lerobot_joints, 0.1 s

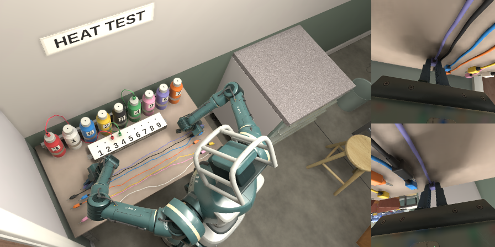R joints 82 39 -126 105 70 -95 -1, 345 -323 16, -17 -65 -74, 97 -25 0, 13. L joints 82 34 -123 84 55 -83 -40, 506 352 18, 16 66 -73, -97 25 1, 13. Torso joints 404. Base. Camera 47 435 1545, 21 -41 -89, -71 -69 15
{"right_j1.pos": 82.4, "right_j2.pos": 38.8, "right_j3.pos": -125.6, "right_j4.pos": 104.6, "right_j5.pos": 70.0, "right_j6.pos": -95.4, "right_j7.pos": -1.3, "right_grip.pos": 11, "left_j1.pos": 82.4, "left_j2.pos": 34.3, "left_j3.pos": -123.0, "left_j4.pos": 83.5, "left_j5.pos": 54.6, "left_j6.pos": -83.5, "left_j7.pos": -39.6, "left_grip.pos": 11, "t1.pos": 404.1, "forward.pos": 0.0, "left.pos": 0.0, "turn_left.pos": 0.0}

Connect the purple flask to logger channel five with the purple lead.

{"right_j1.pos": 86.4, "right_j2.pos": 43.7, "right_j3.pos": -121.9, "right_j4.pos": 108.2, "right_j5.pos": 73.9, "right_j6.pos": -95.7, "right_j7.pos": -1.7, "right_grip.pos": 0, "left_j1.pos": 85.7, "left_j2.pos": 37.0, "left_j3.pos": -119.0, "left_j4.pos": 85.7, "left_j5.pos": 60.0, "left_j6.pos": -85.3, "left_j7.pos": -40.8, "left_grip.pos": 0, "t1.pos": 403.9, "forward.pos": 0.1, "left.pos": 0.0, "turn_left.pos": 0.0}
